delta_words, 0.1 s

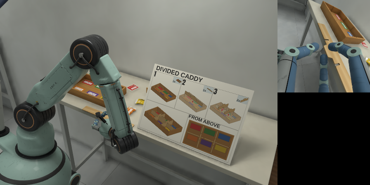R -160 754 912, -47 29 83, 87 2 49, 23, tips 0 -20 147, 17 10 147, -17 10 147. Base. Camera 1647, 0 55 83, 100 -1 0

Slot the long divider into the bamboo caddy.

R down 9 near 3 tipaway 2 cw 7 tipleft 7 open 1t500500500i500500500m500500500 B500500500
